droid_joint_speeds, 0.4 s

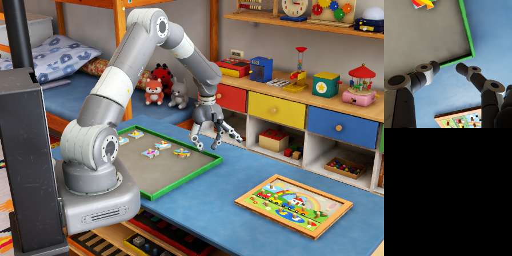R joints -39 45 -5 86 -10 57 16, 566 377 87, 0 0 -100, 100 1 0, 29, tips 0 -27 176, 30 124 157, 0 25 178, -30 124 157. Torso joints 739. Base. Camera -130 -1078 845, 37 84 -39, 91 -40 -2

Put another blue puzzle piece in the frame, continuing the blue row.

[-0.46, 0.19, -0.16, -0.32, 0.10, 0.18, 0.95, 0.81, 0.000, 0.000, 0.000, 0.000, 0.000, 0.000, 0.000, 0.000, 0.000, 0.000, 0.000, 0.000, 0.000, 0.000, 0.000, 0.000]
